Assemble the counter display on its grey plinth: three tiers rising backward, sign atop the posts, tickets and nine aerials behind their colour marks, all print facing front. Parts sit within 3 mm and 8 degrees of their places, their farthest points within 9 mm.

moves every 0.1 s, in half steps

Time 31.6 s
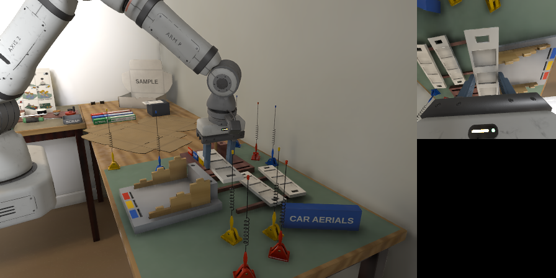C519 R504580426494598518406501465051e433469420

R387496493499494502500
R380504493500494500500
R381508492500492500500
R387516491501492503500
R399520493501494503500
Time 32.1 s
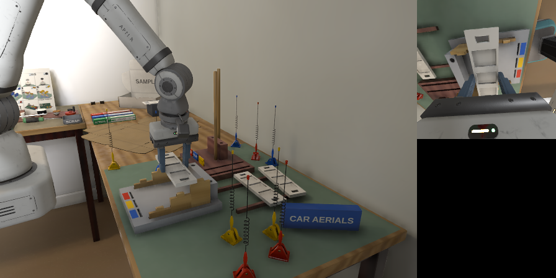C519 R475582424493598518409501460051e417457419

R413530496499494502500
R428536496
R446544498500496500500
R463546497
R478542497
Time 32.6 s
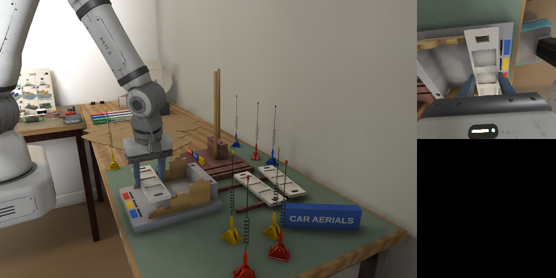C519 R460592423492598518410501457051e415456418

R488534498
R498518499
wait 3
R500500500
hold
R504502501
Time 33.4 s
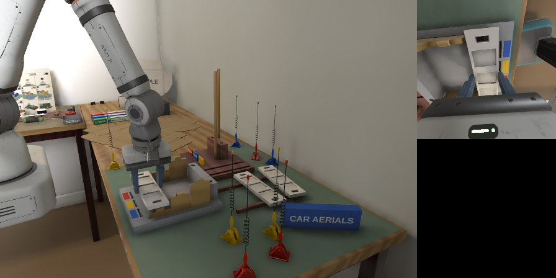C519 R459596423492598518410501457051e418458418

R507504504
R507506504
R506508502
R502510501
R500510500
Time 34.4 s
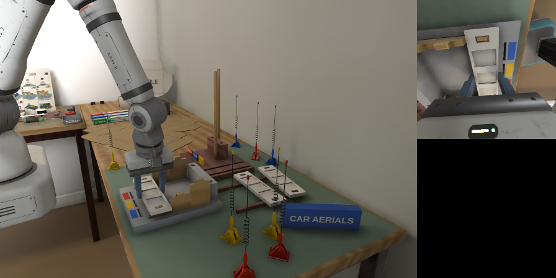C519 R461600424492598518410501457051e422460418

R500512500
R500500500
hold
hold
hold
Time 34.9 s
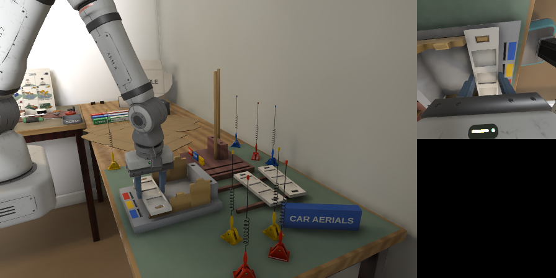C519 R461600424492598518410501457051e422460418

hold
hold
R500500500500500500510
R500500500500500500507
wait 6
R500486500
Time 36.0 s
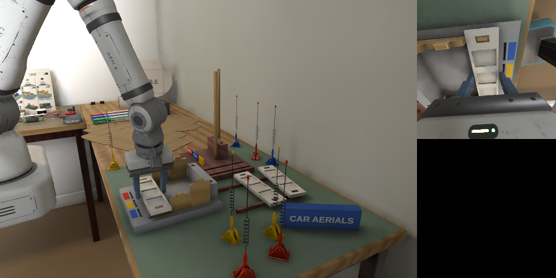C519 R461600424492598518410501457058e422460418

R502470501
R514460502
R527462507498500499500
R551468512
R572472517496500499500
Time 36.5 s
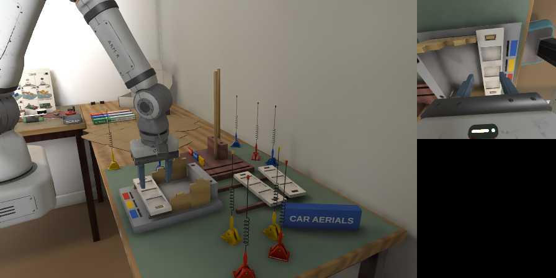C519 R466592425493598517410501457058e418457419

R592478521494500498500
R604484523493502496500
R608490524491502495500
R610492524491500495500
R610496524493500496500
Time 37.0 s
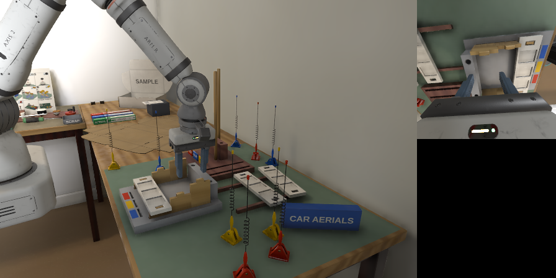C519 R491588431495599510410500457058e428464424

R612498525493500496500
R610502523493502496500
R610506524491502495500
R606512523491500495500
R600518521493500496500
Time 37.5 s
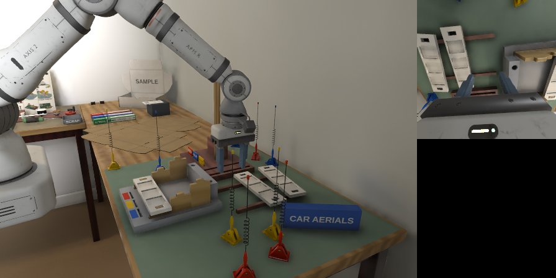C519 R518589437498600503409500458058e442479429

R586526519495500496500
R569532514495500496500
R549536511
R534538506497500497500
R520536504
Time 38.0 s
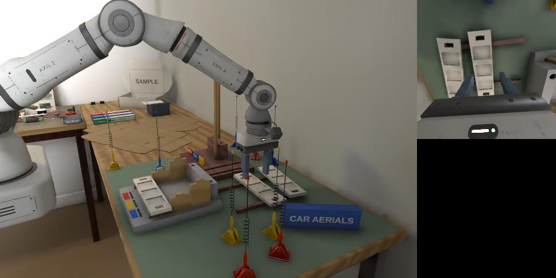C519 R535597440500600499409500458058e453494432

R510528503
R504516501
hold
hold
hold
R498506499500500500503
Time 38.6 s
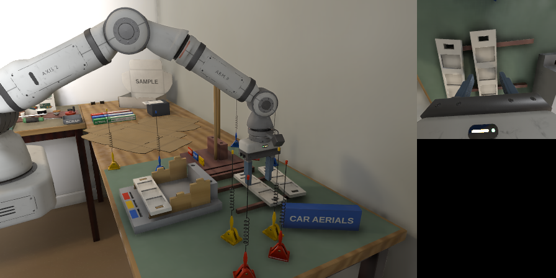C519 R536601440501600499409500458058e454498432

R498512499
R498520499
R500520500
R500520500
R500514500
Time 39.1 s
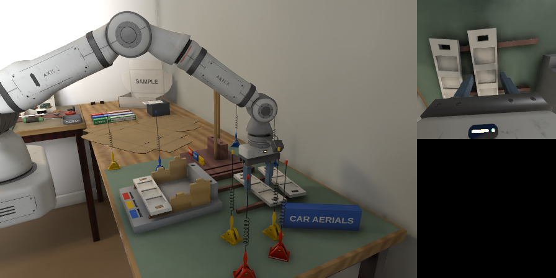C519 R536605440501600499409500458061e455500433

hold
hold
hold
R500500500500500500482
hold
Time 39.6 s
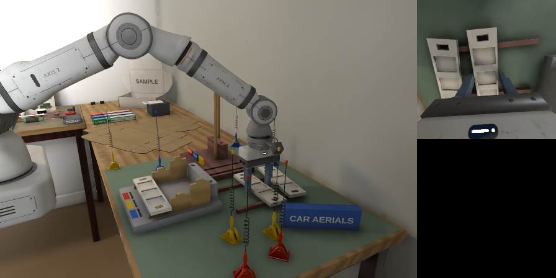C519 R536606440501600499409500458053e456500433

hold
hold
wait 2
R496484499
R490468499
R474452496
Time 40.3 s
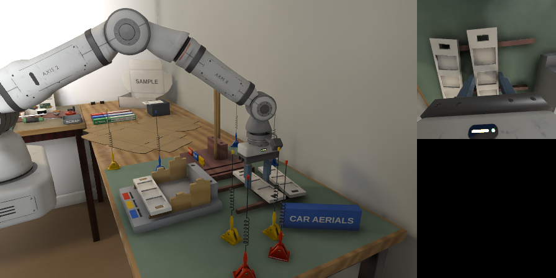C519 R535602440501600499409500458052e455498432

R454446492
R433442487
R415442483
R400446483
R393448481
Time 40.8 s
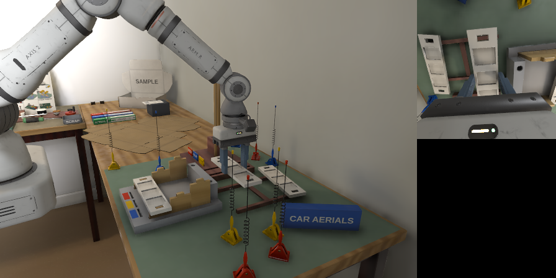C519 R515589437501600499409501458052e442478430

R388452481
R387456479499498502500
R391464480
R397472482
R407482483
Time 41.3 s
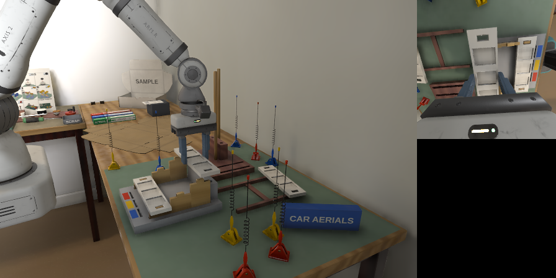C519 R488580432501600499410500457052e421459428

R417494484
R431508486
R442520490
R458532493
R470542495
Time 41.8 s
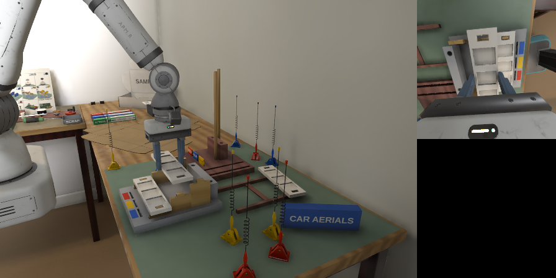C519 R474584429500600499410500457052e413454426

R482542496
R492534499
R497518501
R500506500
hold
hold
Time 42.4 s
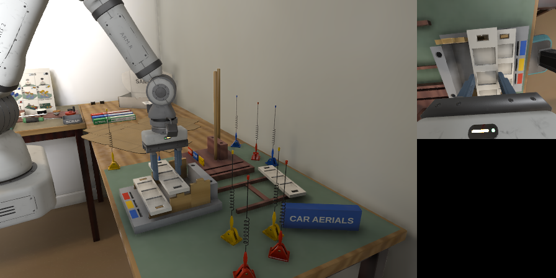C519 R472590429500600499410500457052e417456426

hold
R500500500
R504502501
R508504502
R508506502
R504508501
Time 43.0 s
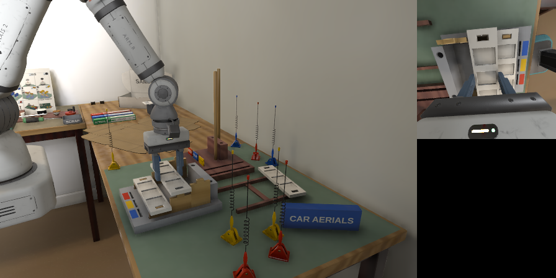C519 R473591430500600499410500457052e418457427

R500510500
R500510500
R500510500
R500510500
R500510500
